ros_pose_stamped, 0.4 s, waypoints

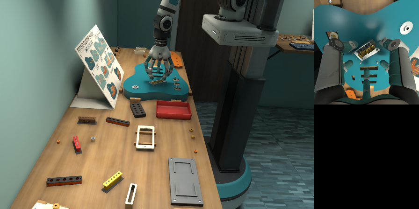R 427 165 91, 0 0 -100, 48 -88 0, 79, tips 0 -48 147, 46 -15 146, 28 39 146, -28 39 147, -46 -15 146. Base. Camera 602 1373 600, -13 -86 -49, -99 11 7
pose: {position: {x: 0.4266, y: 0.1648, z: 0.0907}, orientation: {x: -0.969, y: -0.246, z: -0.002, w: 0.000}}
gripper: {position: 0.0793}
thumb: {thumb_x: 0.0000, thumb_y: -0.0476, thumb_z: 0.1467}
index: {index_x: 0.0456, index_y: -0.0149, index_z: 0.1465}
middle: {middle_x: 0.0280, middle_y: 0.0386, middle_z: 0.1464}
ring: {ring_x: -0.0280, ring_y: 0.0386, ring_z: 0.1466}
little: {little_x: -0.0455, little_y: -0.0149, little_z: 0.1463}
base: {forward: 0.0000, left: 0.0000, turn_left: 0.000}

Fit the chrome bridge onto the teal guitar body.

pose: {position: {x: 0.4267, y: 0.1647, z: 0.0571}, orientation: {x: -0.969, y: -0.245, z: -0.002, w: 0.001}}
gripper: {position: 0.0800}
thumb: {thumb_x: 0.0000, thumb_y: -0.0479, thumb_z: 0.1467}
index: {index_x: 0.0461, index_y: -0.0149, index_z: 0.1464}
middle: {middle_x: 0.0283, middle_y: 0.0392, middle_z: 0.1463}
ring: {ring_x: -0.0279, ring_y: 0.0387, ring_z: 0.1465}
little: {little_x: -0.0461, little_y: -0.0149, little_z: 0.1463}
base: {forward: 0.0000, left: 0.0002, turn_left: 0.000}
